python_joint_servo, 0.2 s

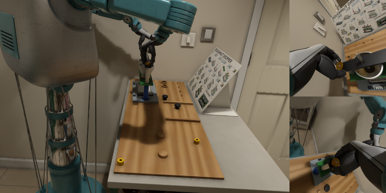R joints 72 61 -86 111 99 -51 -41, 388 -197 226, 0 -2 -100, 16 99 -2, 33, tips 14 22 124, 22 71 126, 4 71 125. L joints 79 11 -91 74 50 -58 53, 562 -17 226, 0 0 -100, -93 36 0, 33, tips 16 -22 124, 21 -71 126, 3 -69 125. Torso joints 489. Base. Camera -442 -932 532, 68 61 -41, 69 -72 7
right.servo_j([1.254, 1.072, -1.504, 1.932, 1.730, -0.889, -0.713])
right.gripper.move(0.033)
right.move_thumb(0.014, 0.022, 0.124)
right.move_index(0.022, 0.071, 0.126)
right.move_middle(0.004, 0.071, 0.125)
left.servo_j([1.372, 0.191, -1.593, 1.292, 0.865, -1.008, 0.930])
left.gripper.move(0.033)
left.move_thumb(0.016, -0.022, 0.124)
left.move_index(0.021, -0.071, 0.126)
left.move_middle(0.003, -0.069, 0.125)
torso.move(0.489)
base.move(0.000, 0.000, 0.000)

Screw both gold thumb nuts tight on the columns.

right.servo_j([1.286, 0.939, -1.500, 1.730, 1.966, -1.164, -1.249])
right.gripper.move(0.037)
right.move_thumb(0.015, 0.021, 0.124)
right.move_index(0.021, 0.073, 0.125)
right.move_middle(0.004, 0.073, 0.125)
left.servo_j([1.358, 0.088, -1.579, 1.242, 0.724, -1.264, 1.328])
left.gripper.move(0.037)
left.move_thumb(0.016, -0.021, 0.124)
left.move_index(0.021, -0.073, 0.126)
left.move_middle(0.003, -0.073, 0.125)
